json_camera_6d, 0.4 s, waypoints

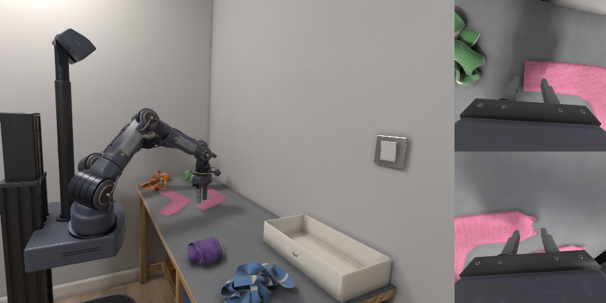R -125 233 1282, -4 99 14, -43 11 -90, 45. L -140 183 1627, 8 97 21, 53 14 -84, 45. Base. Camera 1231, 4 -99 -14
{"right": {"position": [-0.125, 0.233, 1.282], "rotation": [0.904, 0.092, -0.418, -0.426, 0.110, -0.898], "gripper": 0.045}, "left": {"position": [-0.140, 0.183, 1.627], "rotation": [0.847, -0.176, 0.501, 0.526, 0.143, -0.839], "gripper": 0.045}, "base": [0.000, 0.000, 0.000]}

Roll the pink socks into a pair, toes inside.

{"right": {"position": [-0.128, 0.269, 1.293], "rotation": [0.904, 0.099, -0.415, -0.424, 0.114, -0.898], "gripper": 0.045}, "left": {"position": [-0.141, 0.218, 1.633], "rotation": [0.846, -0.185, 0.499, 0.526, 0.142, -0.839], "gripper": 0.045}, "base": [0.000, 0.000, 0.000]}
